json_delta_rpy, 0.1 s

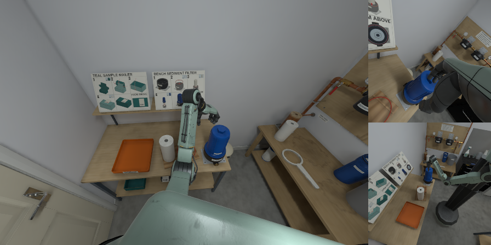R 70 -640 469, 1 1 -100, -74 -68 -1, 68, tips 20 13 149, 27 99 150, 5 100 150, -16 100 145. Base. Head -75 46. Camera 51 -79 1020, 19 -67 -72, -96 -27 0

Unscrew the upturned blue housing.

{"arm": {"position": {"x": -21.7, "y": -9.1, "z": 0.6}, "rotation": {"roll": 0.3, "pitch": 0.2, "yaw": -3.6}}}
